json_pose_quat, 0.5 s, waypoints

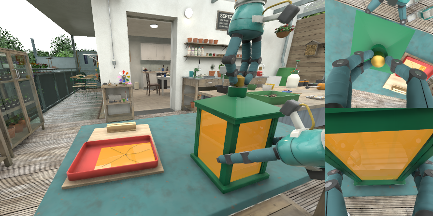R 540 2 87, 54 61 -58, 75 -66 0, 126, tips 0 -77 144, 12 77 145, -12 71 146. L 579 49 257, 1 0 -100, -88 47 -1, 22, tips 0 20 145, 12 -18 146, -12 -20 146. Base. Head 29 16. Camera 190 45 279, 84 46 -28, 48 -88 0
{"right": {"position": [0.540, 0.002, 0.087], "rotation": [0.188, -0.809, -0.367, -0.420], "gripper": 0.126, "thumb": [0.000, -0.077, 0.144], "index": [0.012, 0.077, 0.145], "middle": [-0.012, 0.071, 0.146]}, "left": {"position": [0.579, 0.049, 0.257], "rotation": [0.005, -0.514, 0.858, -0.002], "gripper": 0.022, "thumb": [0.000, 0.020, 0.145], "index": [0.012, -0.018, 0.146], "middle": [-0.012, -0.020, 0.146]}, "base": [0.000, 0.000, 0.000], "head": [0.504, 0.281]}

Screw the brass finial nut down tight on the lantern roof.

{"right": {"rotation": [0.188, -0.809, -0.368, -0.419], "gripper": 0.119, "thumb": [0.000, -0.067, 0.148], "index": [0.012, 0.070, 0.148], "middle": [-0.012, 0.059, 0.149]}, "left": {"position": [0.578, 0.047, 0.257], "rotation": [0.001, -0.840, 0.543, -0.001], "gripper": 0.029, "thumb": [0.000, 0.023, 0.145], "index": [0.012, -0.022, 0.146], "middle": [-0.012, -0.023, 0.146]}}
